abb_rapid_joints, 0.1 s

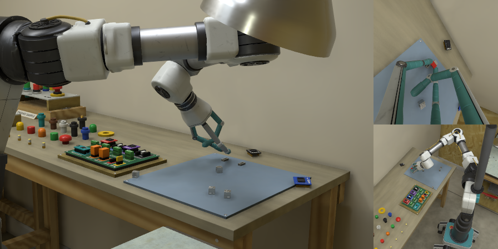R joints 111 65 -115 121 -137 73 -28, 611 -344 41, 65 -29 -71, -3 -94 35, 38, tips 0 -16 200, -38 -22 122, -13 7 200. Torso joints 280. Base. Camera -681 -868 418, 87 44 -22, 45 -89 2
MoveAbsJ [110.7,64.5,-115.3,120.5,-137.0,72.8,-28.5], vmax, fine, tool0;
g_MoveTo 37.5;
Set_thumb [0.0,-16.3,199.8];
Set_index [-38.0,-22.1,122.0];
Set_middle [-13.2,7.4,199.7];
Set_torso [280.0];
Set_base [0.0,0.0,0.0];

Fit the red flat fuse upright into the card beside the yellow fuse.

MoveAbsJ [110.7,65.6,-114.7,119.9,-135.1,71.3,-28.5], vmax, fine, tool0;
g_MoveTo 22.2;
Set_thumb [0.0,-9.1,198.1];
Set_index [-37.8,-22.1,122.3];
Set_middle [-6.3,-1.9,196.2];
Set_base [0.0,-0.1,0.0];
